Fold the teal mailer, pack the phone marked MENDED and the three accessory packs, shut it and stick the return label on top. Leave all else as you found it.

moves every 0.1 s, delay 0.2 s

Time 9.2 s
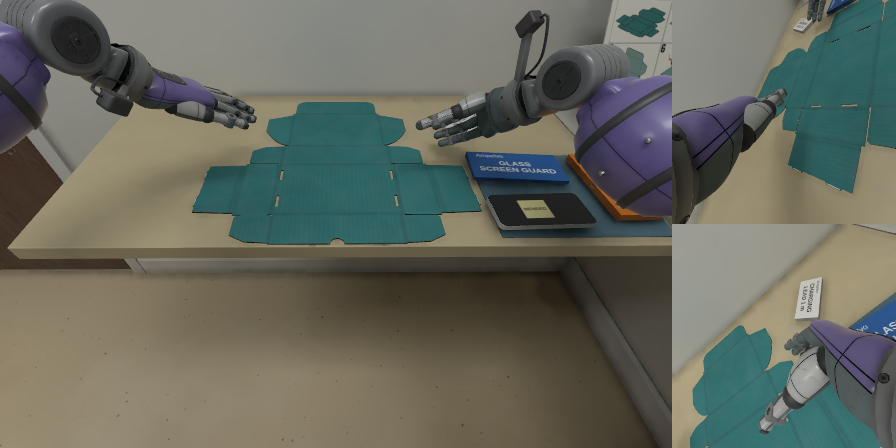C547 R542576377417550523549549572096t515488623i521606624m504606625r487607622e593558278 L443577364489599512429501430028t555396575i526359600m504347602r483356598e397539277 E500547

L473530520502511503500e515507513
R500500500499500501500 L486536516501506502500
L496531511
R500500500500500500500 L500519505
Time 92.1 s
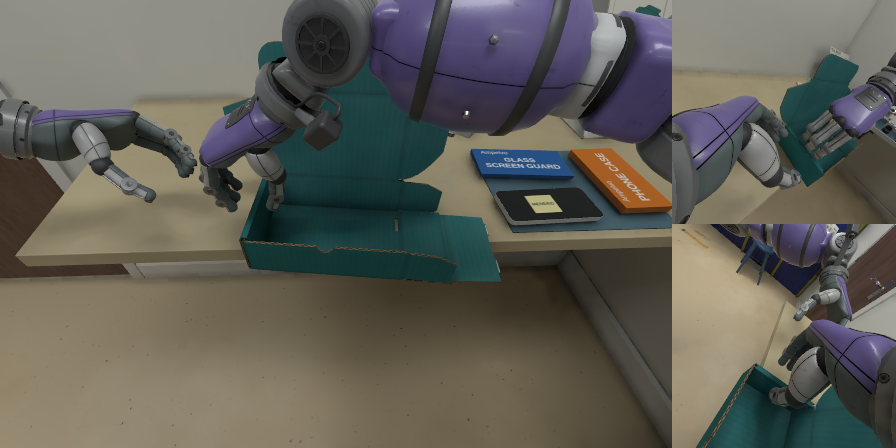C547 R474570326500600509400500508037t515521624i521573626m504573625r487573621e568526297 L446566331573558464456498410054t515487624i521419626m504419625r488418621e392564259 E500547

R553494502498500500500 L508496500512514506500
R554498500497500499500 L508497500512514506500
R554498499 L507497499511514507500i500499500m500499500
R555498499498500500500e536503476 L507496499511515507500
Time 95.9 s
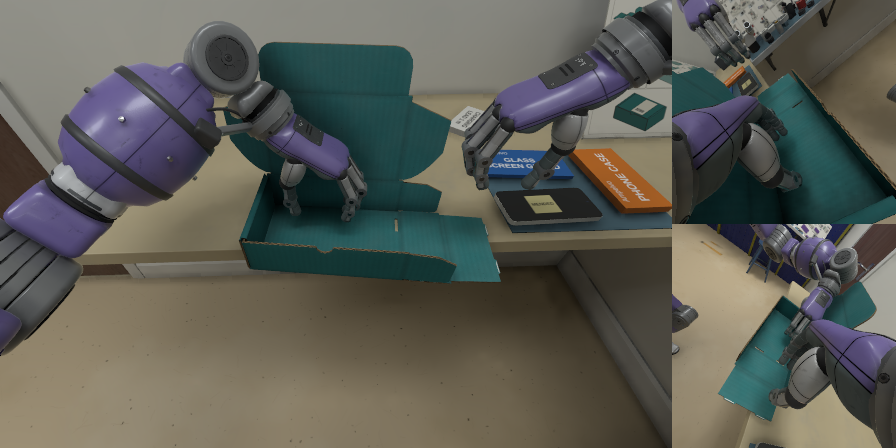C547 R551563327500600501400500509039t515520624i521574625m504574625r487574621e612528266 L494585335499600500400500509059t515490624i521416626m504416625r488416621e426561289 E500547

Rt504502501i500504500m500501500
Rt529516498i501522499m499514503r500505501
Rt549537485i503545491m499540501r499521502
Rt547556468i504553480m500560490r497542496
Rt519563456i504544475m501560476r496554483
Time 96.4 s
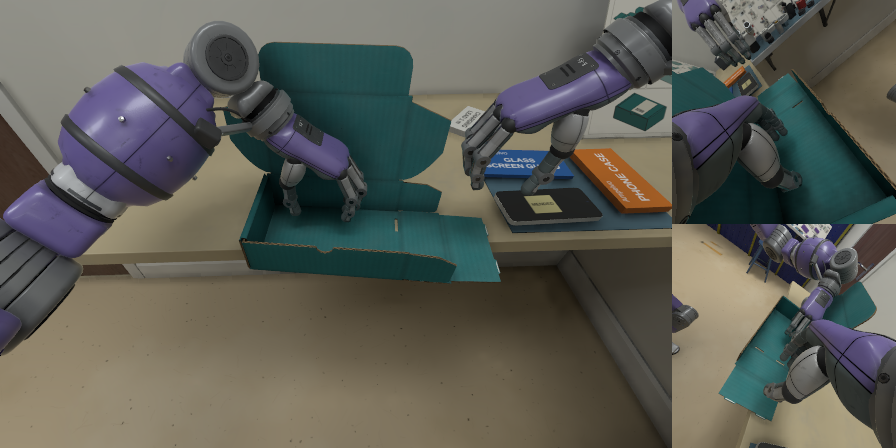C547 R551563327500600501400500509045t545534622i522598624m504591629r487582623e612528266 L494585335499600500400500509059t515490624i521416626m504416625r488416621e426561289 E500547

Rt491551462i503523482r497542480
Rt487527479i502510490
Rt493509492i501504495m500506493r499510491
Rt495504498r499507493
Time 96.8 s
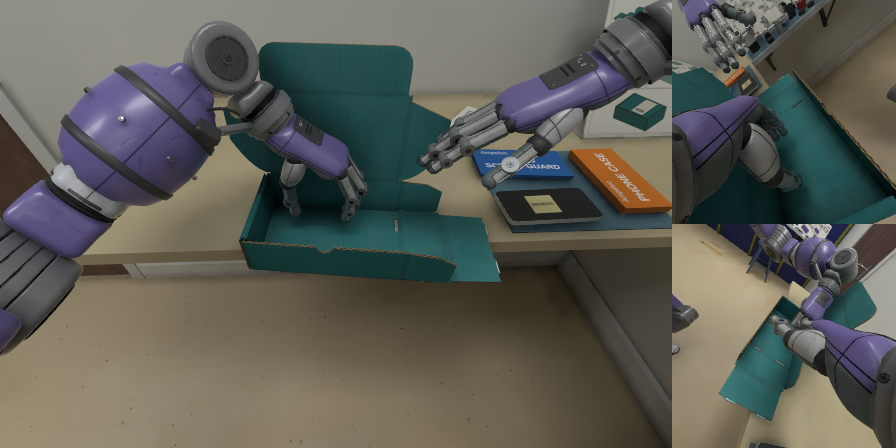C547 R551563327500600501400500509032t564598578i526640601m505649606r483635606e612528266 L494585335499600500400500509059t515490624i521416626m504416625r488416621e426561289 E500547

R505505504m500502498 L498503499t500498500r500502500
R514512512500502501500r500503497 L493509499t500492500i500504500m500502500
R522519518500503502500t498500501 L490514498t500496500m500505500r500504500
R524520519500503502500t500499501 L489516498t500499500i500501500m500501500
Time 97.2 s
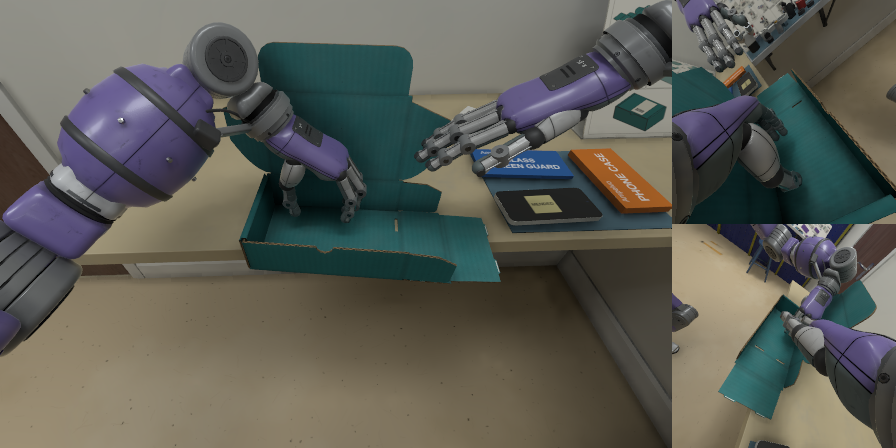C547 R554566329499600501401499510029t557604573i527643597m505653602r482644598e612529266 L493586335499600500400499509057t515488624i521417626m504416625r488417621e425562288 E500547

R525521520500503502500t500500501 L491517498t500492499i500505500m500503500
R524520520500503501500 L495517500t500501500i500502500
R524521520501503501500 L499514500500499500500t500495500i500504500m500503500
R524520519501503501500t501500500 L499508501500497500500t500504500i500499500m499500500
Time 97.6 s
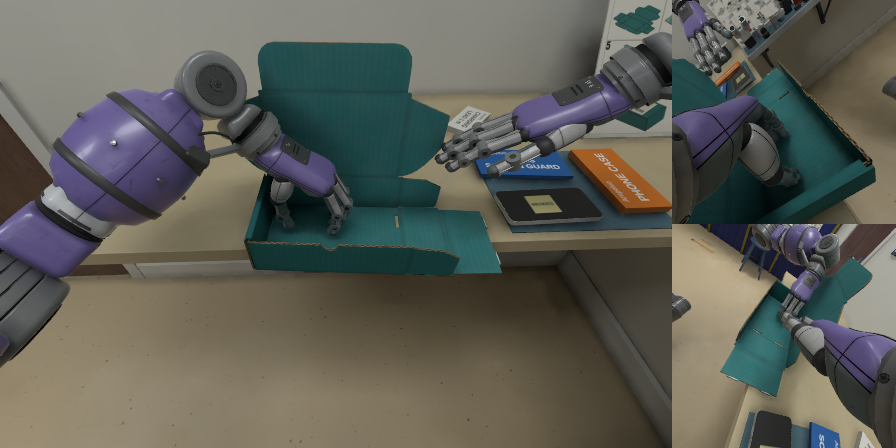C547 R564574337496600500401496515030t556604575i527643597m505653602r483645597e611533267 L489593334500600500400500509046t515482624i521422626m504420625r488420621e423566285 E500547

R525522520500503502500t499500500 L498508502500496501500t500504500i500498500
R524521521500503502500t499500500 L497508503500495501500t500505500
R518516516501503501500t500501500 L496508504500495501500i499497500
R510508508t499501500 L495507504499494501500t500506500
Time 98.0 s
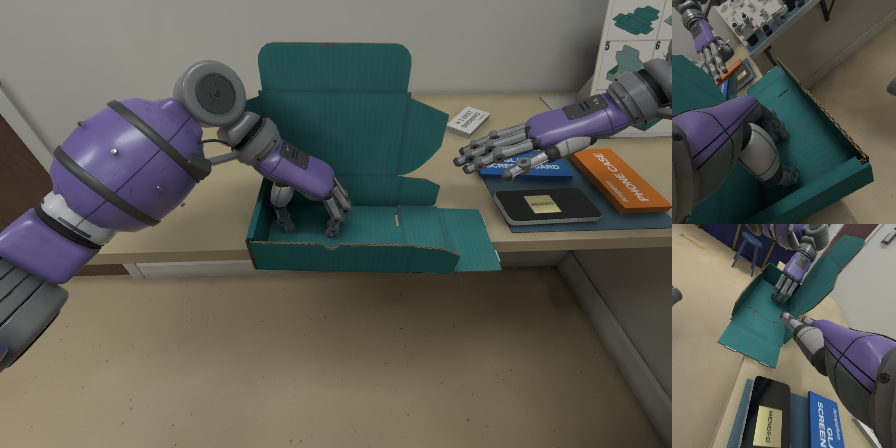C547 R572581344493600501402493518030t557603574i527643597m505653602r483645597e609536270 L489593334500600500400500506046t515483624i522422625m504421625r488420621e422566285 E500547

L495507504499494501500t500507501
R500501501 L496507503500494501500m500500501
Rt501500500 L496507503t499506501i499500500
Rt501500500 L497507502500498501500t499507501
